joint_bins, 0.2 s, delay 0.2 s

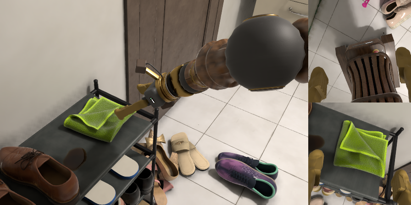R joints 94 -1 -49 100 -15 45 -112, 479 -576 664, 60 -47 -64, -62 -79 0, 100. L joints 117 -11 36 90 -46 -39 65, 430 -16 689, -1 0 -100, 0 -100 0, 100. Torso joints 233. Camera 569 50 1203, -18 -74 -65, -98 20 4

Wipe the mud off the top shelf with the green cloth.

132 127 127 131 124 128 129 255 129 128 128 128 128 128 128 255 121
